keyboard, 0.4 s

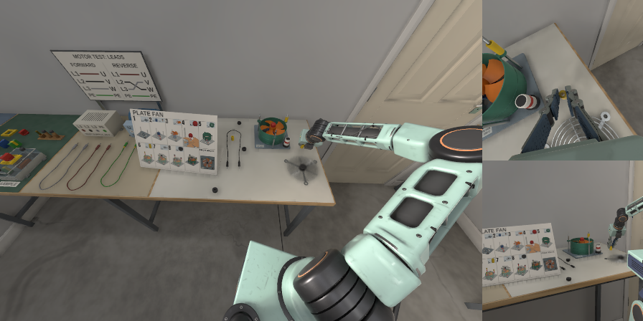R 348 650 627, 15 82 55, 96 0 -28, 17. Base. Camera 709, 0 79 62, 100 0 0

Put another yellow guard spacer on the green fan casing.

> a70 r82 w8 q8 x8
